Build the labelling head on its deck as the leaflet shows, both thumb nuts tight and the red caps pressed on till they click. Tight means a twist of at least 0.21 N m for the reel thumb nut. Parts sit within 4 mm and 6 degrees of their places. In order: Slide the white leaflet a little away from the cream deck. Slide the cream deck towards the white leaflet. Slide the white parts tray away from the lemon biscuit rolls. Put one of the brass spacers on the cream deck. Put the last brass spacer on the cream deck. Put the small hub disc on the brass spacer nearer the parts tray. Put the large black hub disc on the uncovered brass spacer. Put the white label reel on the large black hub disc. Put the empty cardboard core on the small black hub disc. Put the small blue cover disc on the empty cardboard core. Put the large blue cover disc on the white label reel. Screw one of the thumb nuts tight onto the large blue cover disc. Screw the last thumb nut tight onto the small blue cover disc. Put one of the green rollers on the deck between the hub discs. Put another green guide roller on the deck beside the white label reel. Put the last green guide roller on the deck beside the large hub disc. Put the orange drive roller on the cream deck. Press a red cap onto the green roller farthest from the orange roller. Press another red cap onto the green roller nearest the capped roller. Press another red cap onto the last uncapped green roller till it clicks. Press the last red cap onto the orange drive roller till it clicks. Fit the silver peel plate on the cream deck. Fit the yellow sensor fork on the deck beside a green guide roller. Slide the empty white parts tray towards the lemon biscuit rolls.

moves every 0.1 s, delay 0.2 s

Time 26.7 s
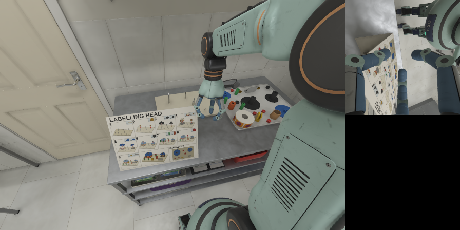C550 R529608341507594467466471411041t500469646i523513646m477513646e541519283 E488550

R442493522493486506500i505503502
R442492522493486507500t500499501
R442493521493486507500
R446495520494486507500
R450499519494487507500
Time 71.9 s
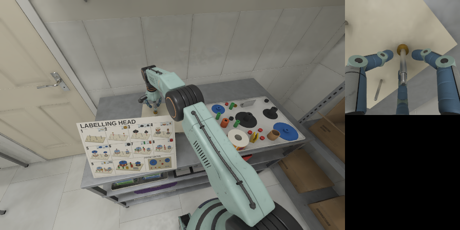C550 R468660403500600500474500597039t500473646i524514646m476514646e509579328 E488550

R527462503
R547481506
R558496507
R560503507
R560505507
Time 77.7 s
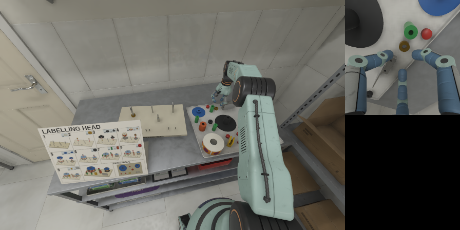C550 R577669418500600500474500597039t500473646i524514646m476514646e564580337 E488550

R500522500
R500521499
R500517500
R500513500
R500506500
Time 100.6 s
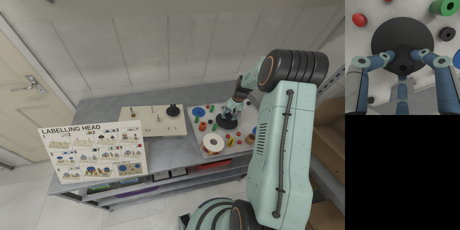C550 R585664386500600500437500578032t500476646i522512647m479512647e567548320 E488550

R449476508500505500500
R440484509500506500500
R438487509500507500500
R438488509500507500500
R439489509500506501500
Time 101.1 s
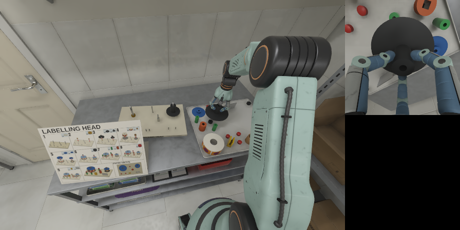C550 R559650390500600500445500583032t500477646i521512647m479512647e553541316 E488550

R439488509500506501500
R439489509500506501500
R438489509500506501500
R439489509500506501500
R439488509500506501500
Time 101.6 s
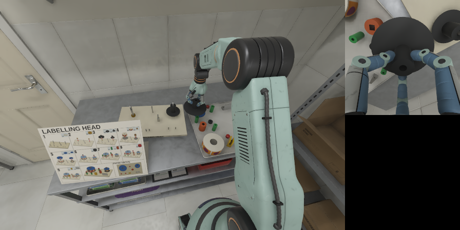C550 R525644394500600500455500589032t500477647i521512647m479512647e538543317 E488550

R439488509500506500500
R439488509500506500500
R439489509500506501500
R441490509500506501500
R445490508500505501500
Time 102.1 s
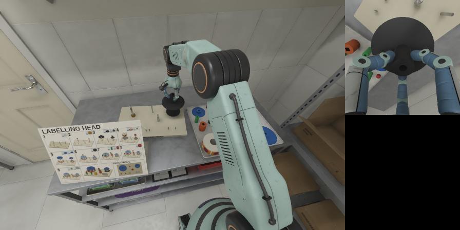C550 R492637399500600499466501594032t500477647i521512647m479512647e523553321 E488550

R452493508501505501500
R461497507501505500500
R475506504
R485512502
R494508501
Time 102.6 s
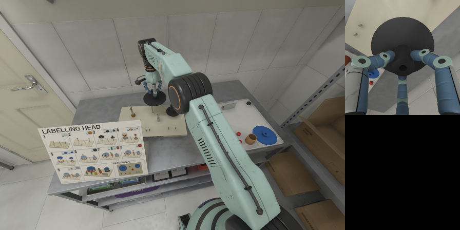C550 R468635402501600500474500597032t500477647i521512647m479512647e509572326 E488550

hold
R500500500
hold
hold
hold
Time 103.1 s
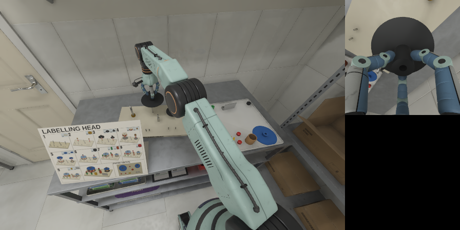C550 R466638402500600500474500596032t500477647i521512647m479512647e508575326 E488550

B500502500
B500507500
B500513500
B501520500
B501525500
B501530500
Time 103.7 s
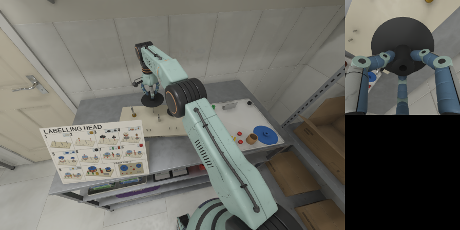C550 R466638402500600500474500596032t500477647i521512647m479512647e506575326 E488550

B500532500
B500534500
B501534500
B501532500
B501529501
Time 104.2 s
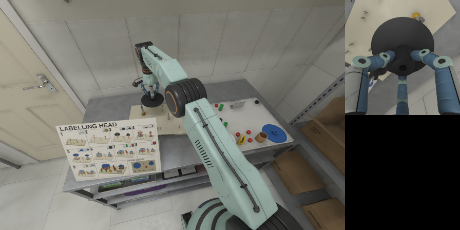C550 R466638402500600500474500596032t500477647i521512647m479512647e506575326 E488550

B501525501
B500519500
B500513500
B500506500
hold
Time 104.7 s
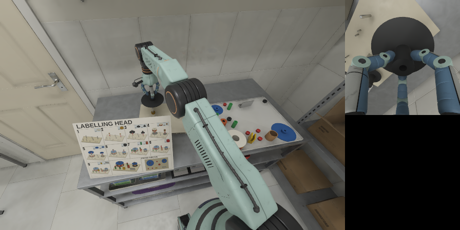C550 R467638402500600500474500596032t500477647i521512647m479512647e508575326 E488550

hold
hold
hold
R497505500
R496509500
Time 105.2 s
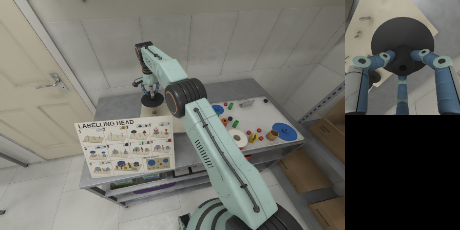C550 R466638402500600500474500596032t500477647i521512647m479512647e508575326 E488550

R497507500
hold
hold
hold
R501506501i484494493m516492493
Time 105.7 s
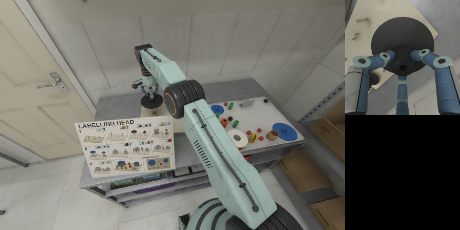C550 R465640402500600500474500596032t500477647i521512647m479512647e508576326 E488550

R503513502
R502516502
R501514501
R500514500
R500512500
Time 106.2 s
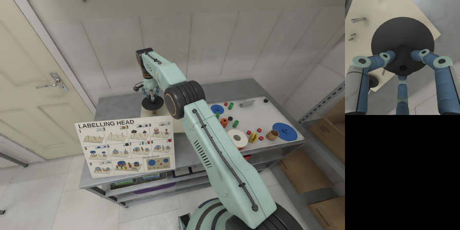C550 R466646403500600500474500596032t500477646i521513647m479512647e508578327 E488550

R500507500
hold
hold
R500512500
R500525500
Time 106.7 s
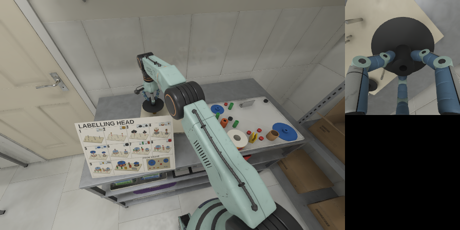C550 R466650403500600500474500596032t500477646i521513647m479512647e508578327 E488550

R500531500
R500529500
R500525500
R500518500t500507497i488495495m512494495
R500509500t500503499i496498499m504498499
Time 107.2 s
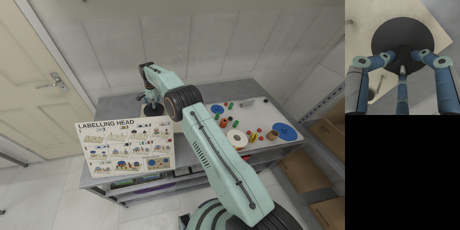C550 R466665403500600500474500596032t500477646i521513647m479512647e507584328 E488550

Rt500499500i501501500m499501500
R500500500t500497500i503502500m497502500
Rt500495500i504502500m496502500
Rt500492500i506503500m494503500
Rt500495500i503502500m496502500
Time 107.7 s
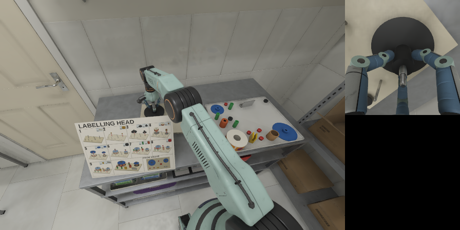C550 R466667403500600500474500596039t500474647i524514647m476514647e507585329 E488550

hold
hold
hold
R500487500
R503472499t500495500i505502500m496503500
R512462494t500483500i515508500m485508500
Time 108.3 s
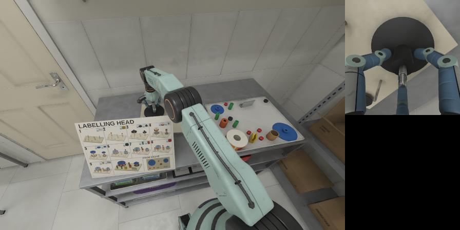C550 R466665403500600500474500596047t500469647i527516647m472516647e507584328 E488550

R523461489t500472500i525514500m476514500
R538472483t500468500i530517500m470517499
R550487478i522513499
R555498476t500487500
R556504476t500495499
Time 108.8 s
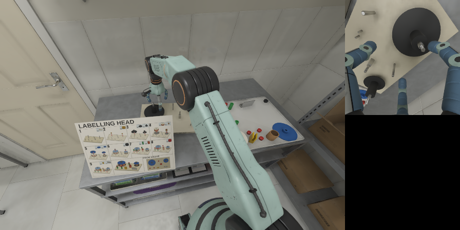C550 R482650396500600501474499596117t500434647i558533648m443533647e517558322 E488550

R556507475
R555507475
R556506475
R556506475
R555507476
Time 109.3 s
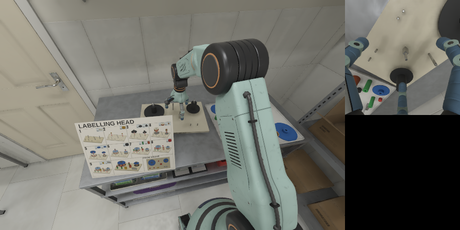C550 R513653383500600501474499596126t500429646i562536647m438535646e532541313 E488550

R555507476
R556507476
R555506476
R556506475
R556507475
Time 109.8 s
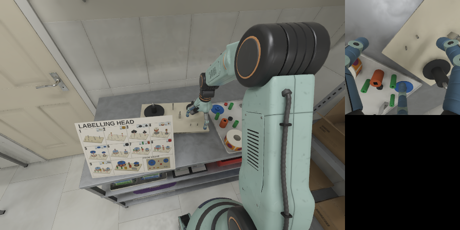C550 R543656370499600500474500596126t500429646i562536647m438535646e546533307 E488550

R555507476
R554507476
R552506477
R548507480
R542509482
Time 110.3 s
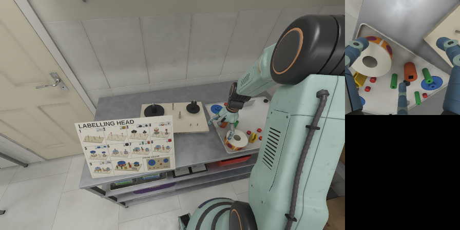C550 R573660357499600500474499596126t500429646i562536647m438535646e560530303 E488550

R533510486
R522512490
R513514494
R506509498
hold
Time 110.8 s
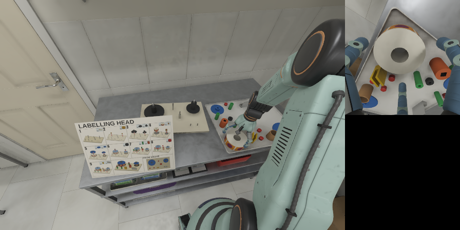C550 R589666350500600500474500597126t500429646i562536647m438535646e568533304 E488550

hold
hold
R500511500
R501521500
R501522501
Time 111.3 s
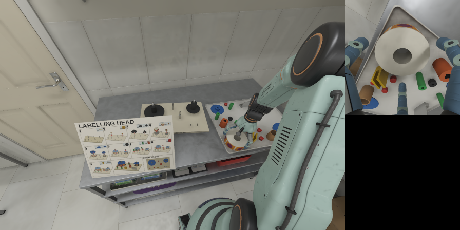C550 R590668350500600500474500597126t500429646i562536647m438535646e569534305 E488550

R500517501
R500509500
hold
R500500500
Rt500507500i496497500m505497500
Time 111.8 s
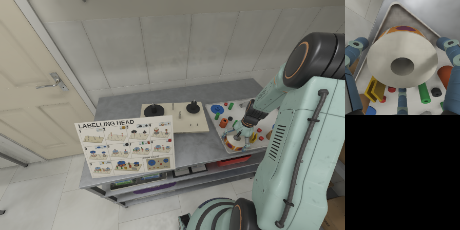C550 R590676350500600500474500597126t500429646i562536647m438535646e571538310 E488550

hold
Ri496497500
Ri495498500m505497500
Ri495498500m505497500
Rt500501500i495498500m501500500
Rt500503500i499500500
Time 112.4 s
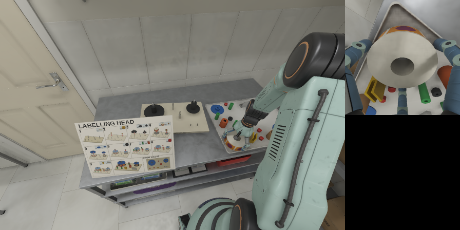C550 R590676350500600500474500597113t500436646i556532646m444533646e571538310 E488550

Rt500504500
Rt500505501i491494501m511494501
Rt500512501i481488500m521488500
Rt500519500i473484498m528483498
hold
Ri474486498m526485499
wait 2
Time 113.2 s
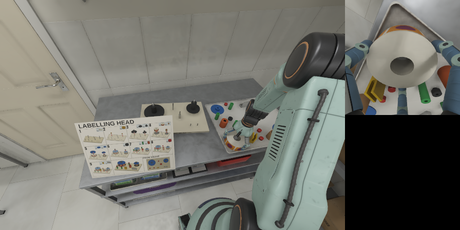C550 R590676350500600500474500597108t500438647i553530647m446531646e571538310 E488550

R493491503
R483481508
R470478515
R459479520
R451481524
R448483525
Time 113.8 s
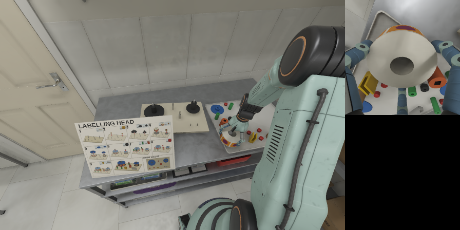C550 R578668356500600500474500597108t500438647i553530647m446531647e563534307 E488550

R447485526
R447485526
R447485525
R447484525
R447484526
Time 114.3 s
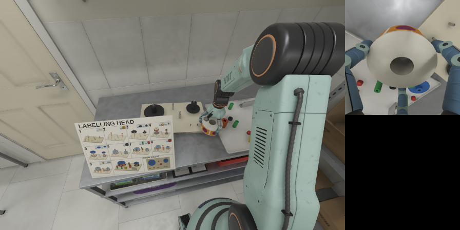C550 R549659370501600500474501597108t500438647i553530647m446531647e548534309 E488550

R447485526
R447485526
R447484526
R447485526
R447485526
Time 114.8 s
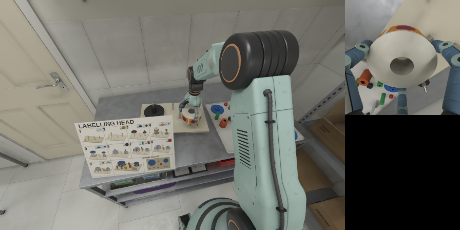C550 R519651383501600500474501597108t500438647i553530647m446531647e535540313 E488550

R447485526i474487498m527487498
R448485525
R450485524
R453486522
R460488520
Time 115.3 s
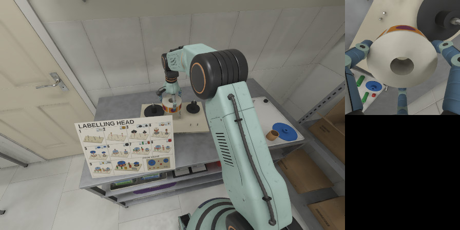C550 R491643397501600499474501597108t500438647i553530647m446531647e522554321 E488550

R467490517
R474492513
R481494510
R489496505
hold
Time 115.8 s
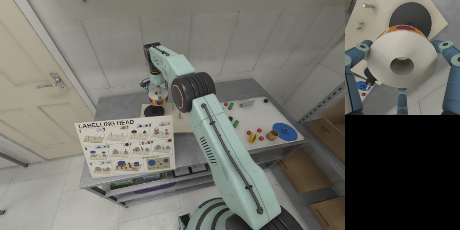C550 R474639405500600500474501596108t500438647i553530647m446531647e512573327 E488550

hold
hold
hold
hold
B499505500
B499512500
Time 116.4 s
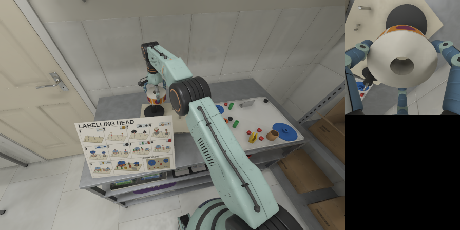C550 R473639405500600500474500596108t500438647i553530647m446531647e512574327 E488550

B498518500
B498519500
B498513500
hold
hold
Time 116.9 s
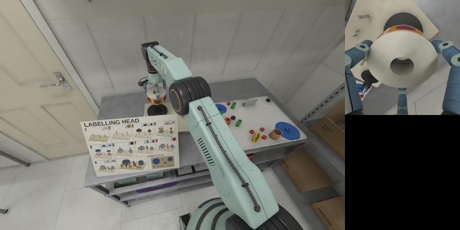C550 R473639405500600500474500596108t500438647i553530647m446531647e513574328 E488550

R503499501
hold
hold
hold
hold
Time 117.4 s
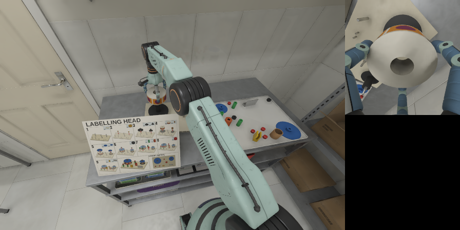C550 R473639405500600500474500596108t500438647i553530647m446531647e512574327 E488550

R500503500
R500507500
R500506499
hold
R500498500
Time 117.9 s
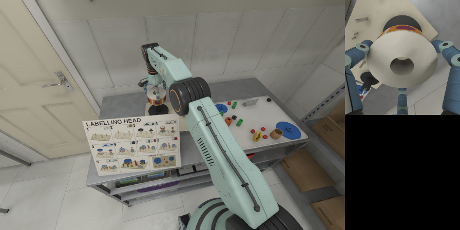C550 R473641405500600500474500596108t500438647i553530647m446531647e512575327 E488550

hold
hold
R500505500
R501512500
R501517500
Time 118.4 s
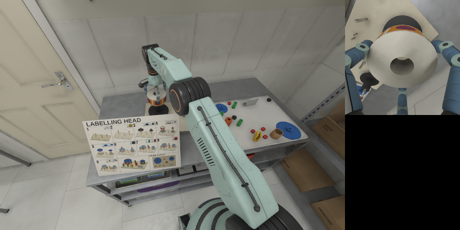C550 R473641405500600500474500596108t500438647i553530647m446531647e511575328 E488550

R501517500
R500516500
R500515501
R500513500
R500510500
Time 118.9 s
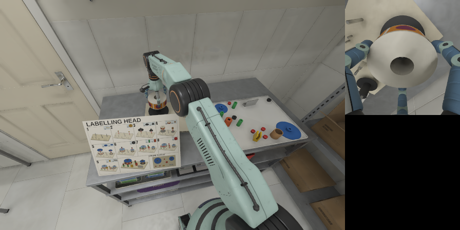C550 R473651405500600500474500596108t500438647i553530647m446531647e511577328 E488550

R500505500
hold
hold
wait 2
R500508499
R500517499
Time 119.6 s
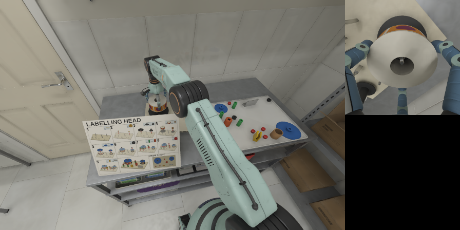C550 R473655406500600500474500596108t500438647i553530647m446531647e511578329 E488550

R500521500
R500520500
R500517500
R500512500t500514501i480491500m520489500
R500506500t500505501i493497501m507496501
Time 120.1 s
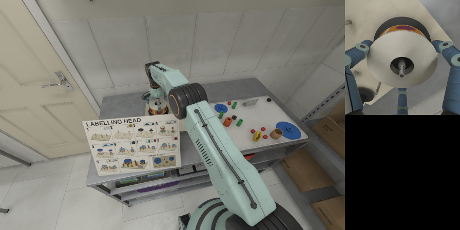C550 R473665405500600500474500596108t500438647i553530647m446531647e511583330 E488550

Rt500499500i501500500m499501500
Rt500497500i503501500m497502500
Rt500495500i504502500m496502500
Rt500492500i507504500m493504500
Rt500494500m496503500
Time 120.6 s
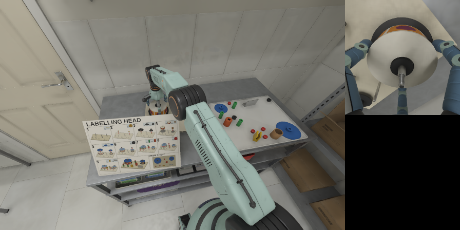C550 R473667405500600500474500596115t500434647i556532647m443533647e510583330 E488550

Rt500497500i503502500
hold
Rt500501500
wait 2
R500487500
R501472500t500506500i495498500m505497500
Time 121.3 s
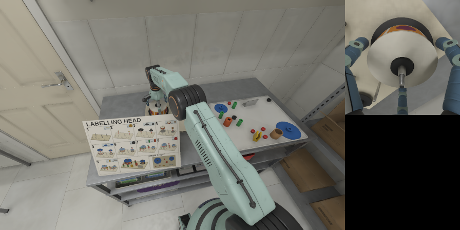C550 R473667405500600500474500596125t500429647i561535647m439536647e510583330 E488550

R506459498t500512500i490495500m510494500
R514456496i490495500m510494500
R531471492500499500500t500507500i490494500m510494500
R549490487499498500500t500504500i490494500m510494500
R558500485499498500500t500504500i490494500m510494500
